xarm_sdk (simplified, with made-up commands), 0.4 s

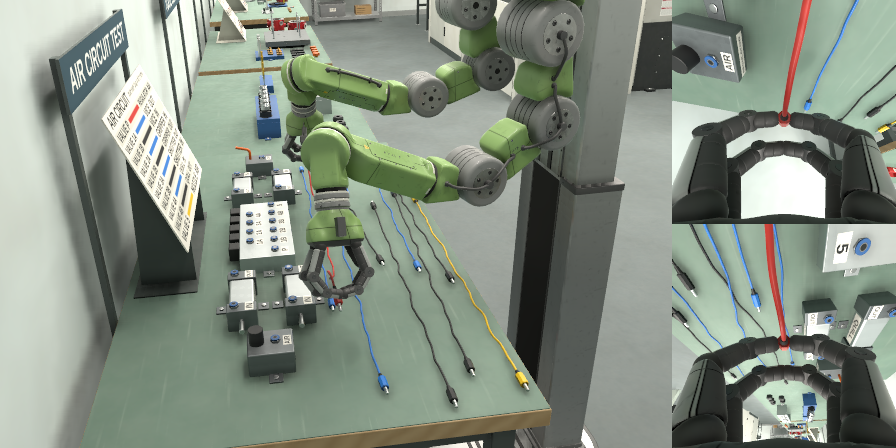R 466 -255 136, -4 -37 -93, 99 -12 1, 7, tips 18 -11 130, 18 12 130, -18 5 130, -18 -5 130. L 489 413 125, 3 48 -88, -99 -12 -9, 8, tips 18 11 130, 18 -12 130, -18 -5 130, -18 5 131. Base. Camera 613 1318 709, -12 -89 -44, -99 15 -4
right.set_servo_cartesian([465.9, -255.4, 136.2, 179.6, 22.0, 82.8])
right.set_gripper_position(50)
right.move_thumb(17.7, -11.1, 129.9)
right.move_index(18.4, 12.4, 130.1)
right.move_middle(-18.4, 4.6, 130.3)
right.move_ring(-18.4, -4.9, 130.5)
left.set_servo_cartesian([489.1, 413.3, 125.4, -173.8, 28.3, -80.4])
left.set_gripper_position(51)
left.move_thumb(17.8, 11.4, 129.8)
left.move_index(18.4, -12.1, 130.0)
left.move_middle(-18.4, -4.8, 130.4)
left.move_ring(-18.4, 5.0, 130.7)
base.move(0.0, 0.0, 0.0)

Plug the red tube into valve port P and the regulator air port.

right.set_servo_cartesian([505.7, -148.4, 129.7, 179.8, 0.9, 83.0])
right.set_gripper_position(0)
right.move_thumb(18.2, 6.4, 117.0)
right.move_index(18.4, -14.1, 109.9)
right.move_middle(-18.4, -22.4, 107.2)
right.move_ring(-18.4, 22.3, 107.3)
left.set_servo_cartesian([518.7, 409.7, 135.5, -173.6, 8.5, -75.3])
left.set_gripper_position(0)
left.move_thumb(18.8, -5.6, 117.8)
left.move_index(19.4, 14.9, 110.0)
left.move_middle(-18.4, 22.2, 107.4)
left.move_ring(-18.4, -22.0, 107.7)
